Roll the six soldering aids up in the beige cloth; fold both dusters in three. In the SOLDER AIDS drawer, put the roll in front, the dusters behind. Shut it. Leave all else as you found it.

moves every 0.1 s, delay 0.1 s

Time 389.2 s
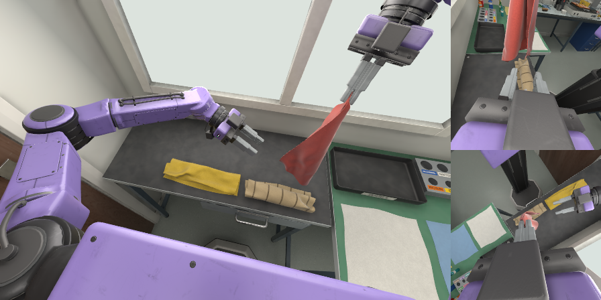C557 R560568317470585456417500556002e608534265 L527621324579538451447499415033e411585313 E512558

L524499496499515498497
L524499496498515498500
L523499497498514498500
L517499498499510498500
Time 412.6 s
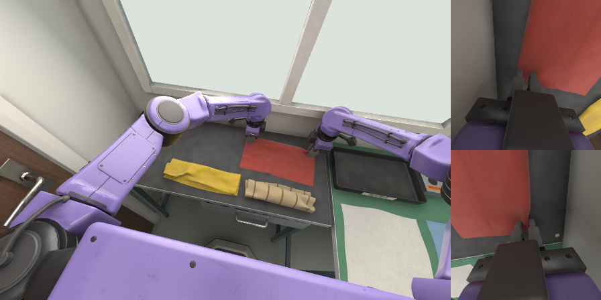C557 R590671350500600502521498598013e611577278 L528671367501600507479507403011e466582316 E512558

R500502496500500500494 L499502497500500500494
R499502495500500500494e504502496 L499502495500500500494
R499502493 L499502494
hold
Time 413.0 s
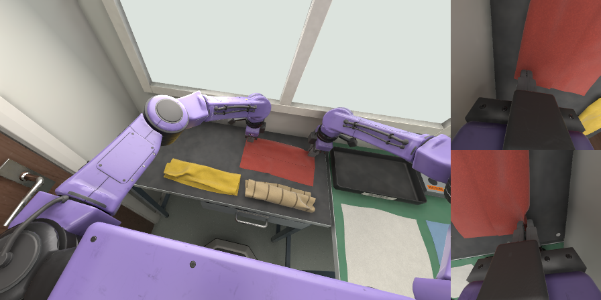C557 R590671349500600503521497598008e613576277 L527671366501600507479507402000e465581317 E512558

R499503495
hold
R500502499499500500495
hold
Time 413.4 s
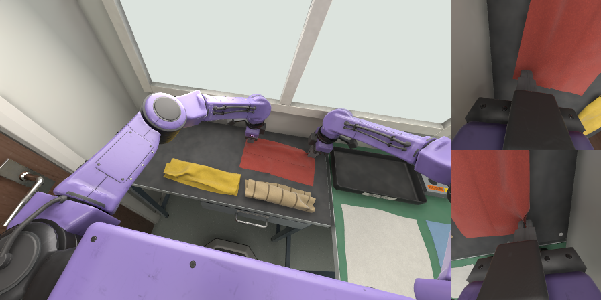C557 R590671348500600503521497598002e613576276 L527671365501600507479507402000e465581317 E512558

hold
hold
hold
L500497499500500500511
L500494500499501500540e496500501
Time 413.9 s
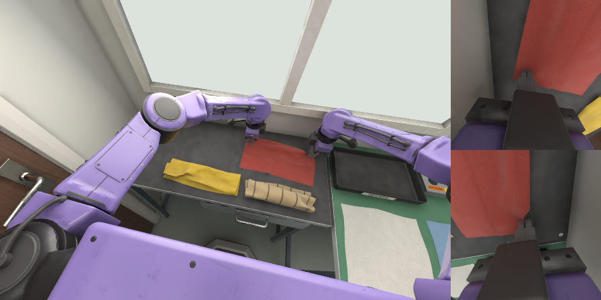C557 R590671348500600502521498598002e613577276 L527671365501600507479507402000e465580317 E512558

L501493503498501500540
L501495506497501501514
L501497506
L501499504
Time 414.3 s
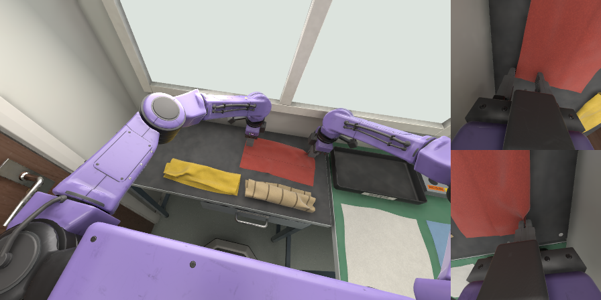C557 R590671348500600502521498598002e613576276 L528669366501600504478505402044e466582316 E512558

L501502502498500500500
L501505502498500500500
L501508502497500501500
L501508501497500501500
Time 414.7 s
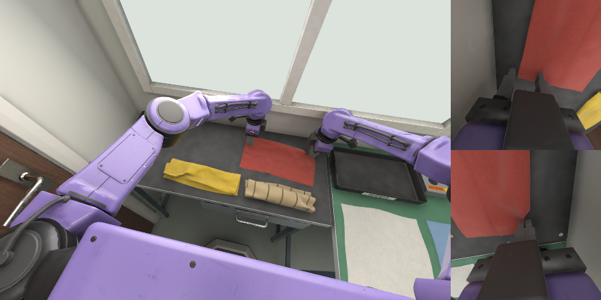C557 R590671348500600502521498598002e613576276 L528669367501600503478503402044e468584315 E512558

L500506501
hold
hold
hold
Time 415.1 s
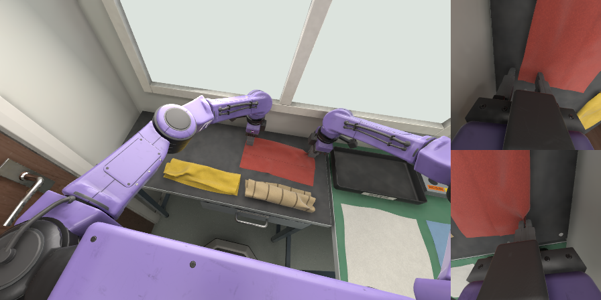C557 R590671348500600502521498598002e613577277 L528671367500600500478500402044e470586314 E512558

hold
L500503499499499500495
L500503498498499500491
L499503498
L499503498499500500494
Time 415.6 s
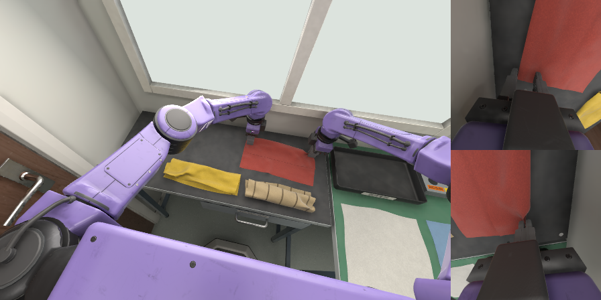C557 R590671348500600502521498598002e613576277 L528671367500600499479499402035e471587314 E512558

L499503497500500500500
L499503497501500500496
L499503497
L499503497500500500495
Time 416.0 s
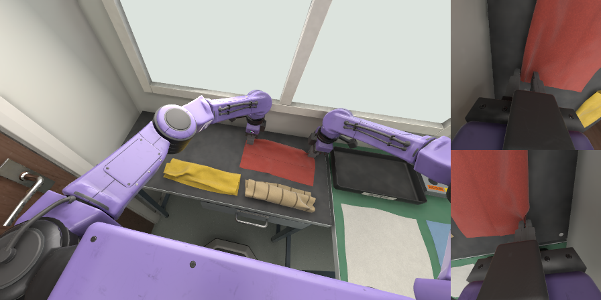C557 R590671348500600502521498598002e613576277 L528671366500600499479499402025e470586314 E512558

L499503496
L499503496500500500496
L499503496
L499503496500500500495
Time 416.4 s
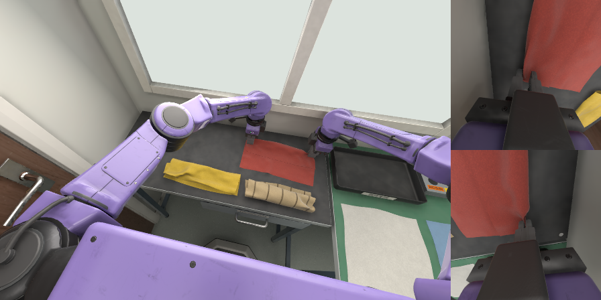C557 R590671348500600502521498598002e613576277 L527671365500600499479499402017e468585315 E512558

L499503496
L499504496499500500493
L499504495499500500494
R500502500 L499507494
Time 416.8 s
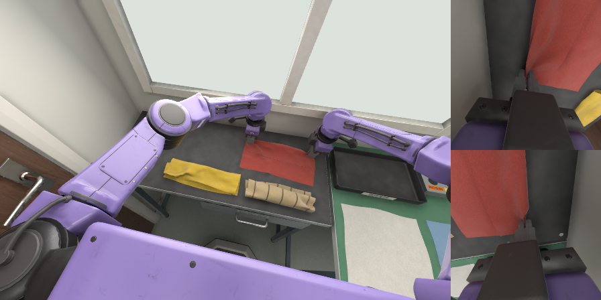C557 R590671348500600502521498598002e613577277 L527670365500600499479499402006e467584316 E512558

hold
hold
hold
L500507496499500501490
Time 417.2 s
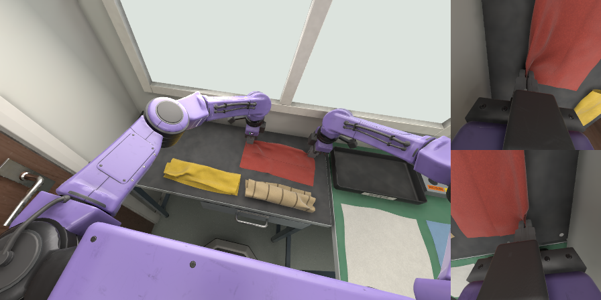C557 R590671348500600502521498598002e613577277 L527670364500600499479499402006e466583316 E512558

L500507496
hold
hold
hold
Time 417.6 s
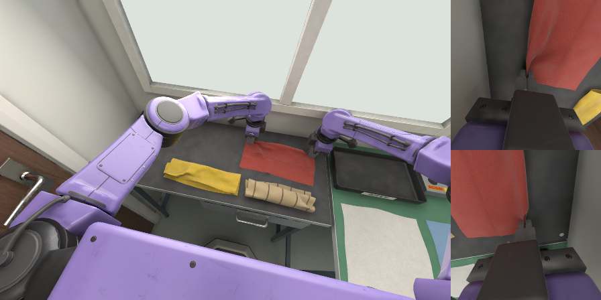C557 R590671348500600502521498598002e613577277 L527670364500600499479499402004e467583316 E512558

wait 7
R501497499501499500500 L500502497501500499500
R501492497 L499498496502501499500
R500487495502500499500 L499493495503501499500
R500485494502500499500 L498489495503500499500
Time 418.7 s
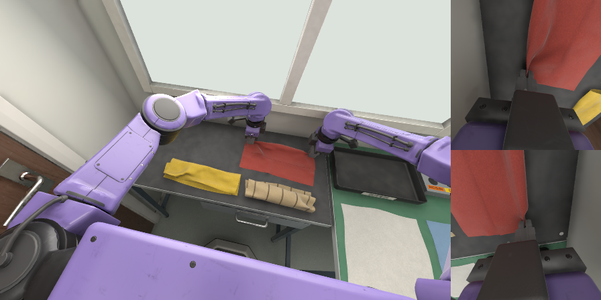C557 R590669347500600503521497598002e614575275 L527669362501600501479501402003e464580317 E512558

R499484493502500499500 L498485494504500499500
R499483492502500499500 L497484493504500499500
R498484491502500499500 L497485492504500499500
R498485489503500499500 L496486492503500500500e487484503
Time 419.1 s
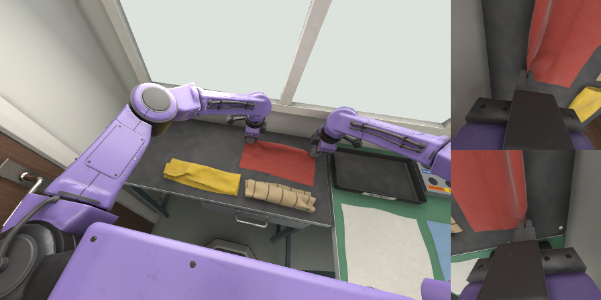C557 R589664345502600506521494598002e617571272 L526664360502600505479506402003e460574319 E512558

R498486488503500499500 L497487491503500500500
R498486487503500499500 L497487490503500500500
R497487487504500499500 L497489489504500499500
R497489486504500499500e512496483 L496491488504500499500
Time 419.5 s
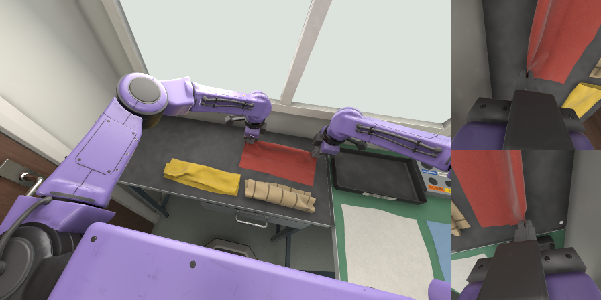C557 R588659340503599510521489597002e620568268 L525660357503600509479510403003e456569319 E512558

R497491486504500499500 L496493488504500499500
R497492486504500499500 L497494488504500499500
R497493486504500499500 L497495488505500500500
R498494486504500499500 L497495488504500500500
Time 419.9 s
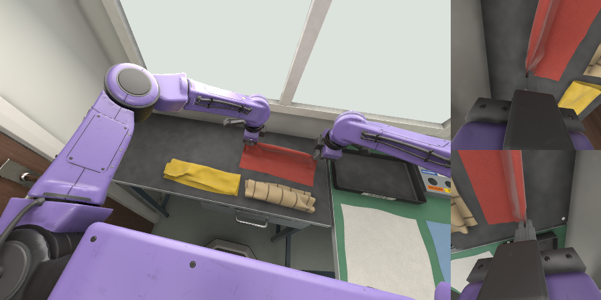C557 R588657336503599514521485597002e624567263 L525659353504599513479514403003e454564319 E512558

R498495490 L497496491503500500500
hold
R500499498501500500500 L499500498501500500500
L499501500
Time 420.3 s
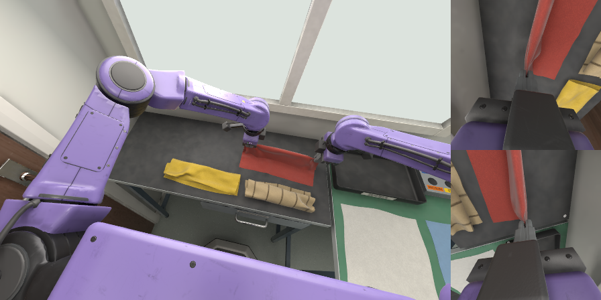C557 R587656334504599517521483596002e625566260 L524657351504599516479517404003e453562319 E512558

hold
hold
hold
R500500500
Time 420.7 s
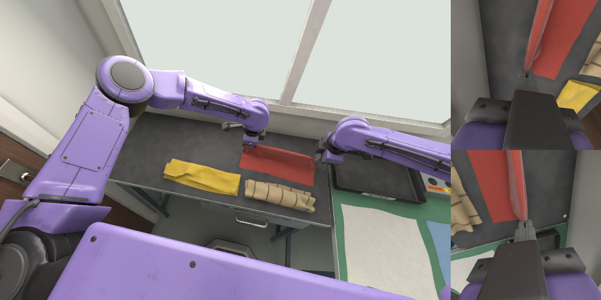C557 R587656334504598517521483596002e625566260 L524658351504599516479517404003e453561319 E512558

hold
R500497499501500499500 L499498500501500500500
R499494497502500499500 L499495498503500500500
R498491494503500499500 L498493496505500499500e495492499
R498491492504500499500 L498493494506500499500
R498496490505500499500 L497496493507500499500
